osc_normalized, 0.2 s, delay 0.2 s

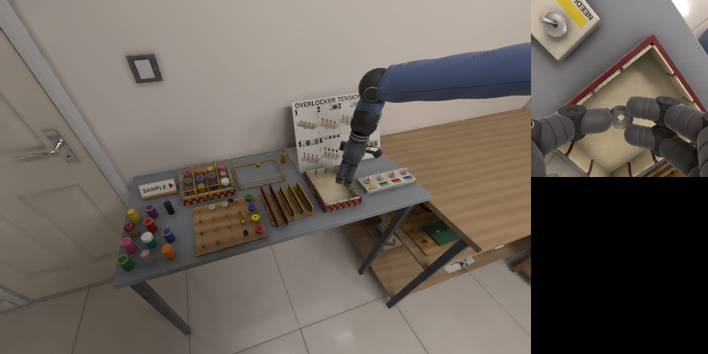R 768 -257 73, 0 1 -100, -92 39 1, 12, tips 0 -18 158, 15 16 159, -15 16 160. Base. Head 4 43. Camera 140 0 658, 72 6 -69, 7 -100 0

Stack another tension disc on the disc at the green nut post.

[0.104, -0.282, -0.002, 0.000, 0.000, 0.000, 0.89, 0.000, 0.000, 0.000, 0.000, 0.000, 0.000, 0.000, 0.000, 0.000, 0.000, 0.000, 0.000, 0.000, 0.000]
